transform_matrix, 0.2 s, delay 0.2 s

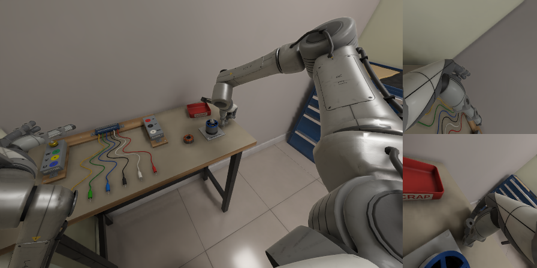R 665 -452 3, 0 0 -100, 51 -86 0, 12, tips 17 31 122, 18 70 123, 7 49 67, -11 47 60. L 616 171 239, 81 -58 -9, -57 -81 15, 104, tips 9 10 133, 25 -112 135, 7 -113 135, -11 -113 131. Base. Head -27 41. Camera 130 -39 510, 67 -34 -66, -45 -89 0
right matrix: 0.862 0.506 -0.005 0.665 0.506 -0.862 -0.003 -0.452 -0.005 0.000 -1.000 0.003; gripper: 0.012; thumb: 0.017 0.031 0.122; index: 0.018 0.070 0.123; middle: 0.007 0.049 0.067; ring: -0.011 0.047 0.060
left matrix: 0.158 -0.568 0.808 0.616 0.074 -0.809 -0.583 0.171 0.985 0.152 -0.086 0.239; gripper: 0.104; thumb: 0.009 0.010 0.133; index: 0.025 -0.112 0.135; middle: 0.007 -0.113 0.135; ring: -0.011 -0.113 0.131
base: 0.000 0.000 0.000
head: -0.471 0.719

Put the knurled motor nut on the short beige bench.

right matrix: 0.858 0.514 -0.006 0.664 0.514 -0.858 -0.001 -0.452 -0.006 -0.002 -1.000 0.002; gripper: 0.015; thumb: 0.016 0.028 0.122; index: 0.018 0.072 0.123; middle: 0.007 0.048 0.068; ring: -0.011 0.046 0.060
left matrix: 0.157 -0.568 0.808 0.616 0.075 -0.809 -0.583 0.171 0.985 0.152 -0.085 0.238
